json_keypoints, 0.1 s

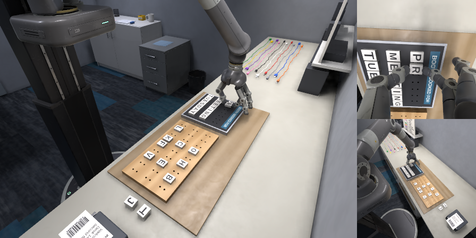R 602 367 838, 0 0 -100, 99 -17 0, 29, tips 0 -28 175, 30 95 176, 0 24 177, -30 97 176. Camera 755 -492 1373, -36 71 -60, 90 44 -2
{"arm": {"points": [602.0, 367.8, 957.9, 577.7, 371.3, 837.9, 626.1, 363.2, 837.9], "thumb": [0.0, -28.2, 175.3], "index": [30.3, 95.3, 176.0], "middle": [0.0, 24.1, 177.4], "ring": [-30.3, 97.4, 175.6]}}

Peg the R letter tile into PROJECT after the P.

{"arm": {"points": [602.2, 367.9, 952.5, 585.1, 370.3, 832.5, 619.2, 364.6, 832.6], "thumb": [0.0, -22.9, 173.7], "index": [30.3, 95.1, 176.1], "middle": [0.0, 16.3, 175.2], "ring": [-30.3, 97.0, 175.8]}}
